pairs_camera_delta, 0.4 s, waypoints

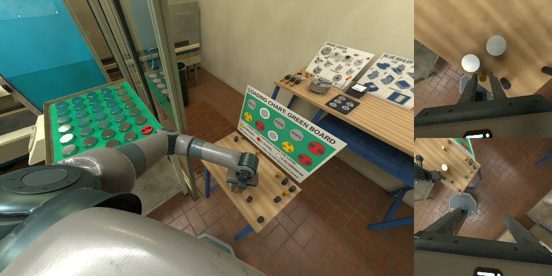R 443 160 228, 0 64 77, 91 33 -27, 128. L 152 262 730, 1 64 77, 99 11 -10, 34. Base. Head 25 50. Camera 763, 0 -64 -77

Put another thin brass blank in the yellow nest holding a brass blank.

R: position x=-1 y=+0 z=+0 rotation rx=-0.2 ry=+0.1 rz=-0.1 | L: position x=+0 y=+1 z=+2 rotation rx=+0.1 ry=+0.1 rz=-0.1 grip=+1 | base forward=+0 left=+0 turn_left=+0.1 | head pan=+0.2 tilt=+0.1
